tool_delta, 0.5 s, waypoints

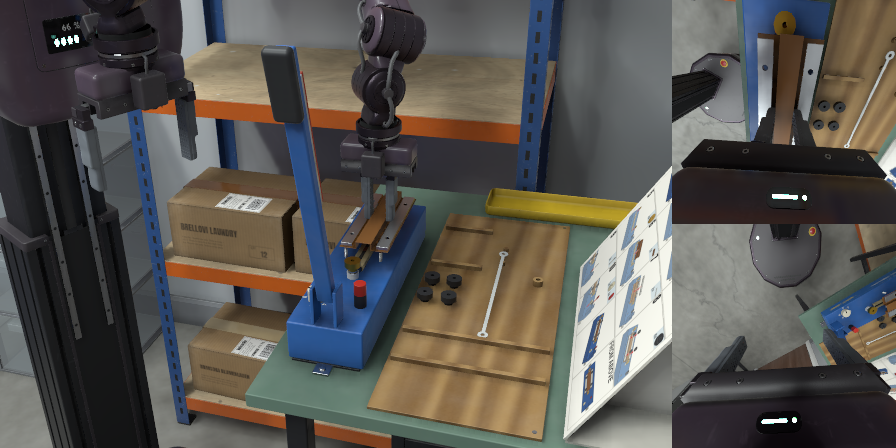R -233 352 843, 0 100 0, 72 0 69, 110. L 52 565 1128, 0 100 0, 95 0 -31, 24. Base. Camera 676, -1 46 89, 100 3 0

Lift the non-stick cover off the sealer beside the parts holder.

R500501500500500500500 L604602503500500500489 B500500500
